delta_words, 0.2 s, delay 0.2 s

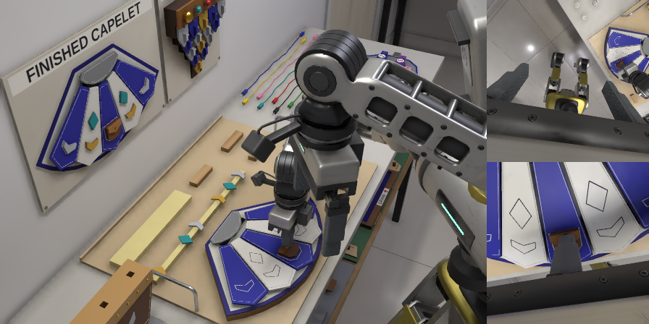R 92 914 856, 0 100 0, 46 0 89, 0. L 89 500 518, 0 100 0, -21 0 98, 110. Base. Camera 1800, 0 63 78, 100 0 0

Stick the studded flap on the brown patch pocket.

R left 2 up 4 away 1 tipaway 0 L right 0 B500500500
